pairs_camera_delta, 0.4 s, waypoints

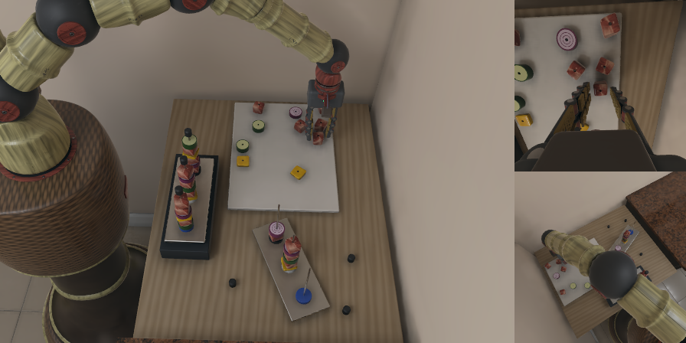R 178 -117 1417, -1 58 81, 100 3 0, 42. Base. Camera 1138, 1 -58 -81

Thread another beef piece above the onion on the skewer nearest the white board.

position x=+1 y=+13 z=+18 rotation rx=-0.1 ry=+0.2 rz=+0.5 grip=-15 | base forward=+0 left=+0 turn_left=+0.0
